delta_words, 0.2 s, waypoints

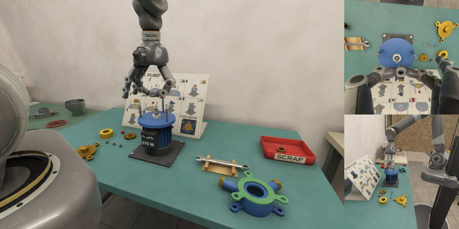R -73 147 579, -4 100 3, -92 -5 38, 22, tips 0 -26 157, 30 95 176, 0 20 160, -30 95 176. Camera 371, -1 36 93, 100 2 0

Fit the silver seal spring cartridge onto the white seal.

R right 10 down 14 near 7 tipaway 0 close 15t500504498i500500500m500493497r500500500
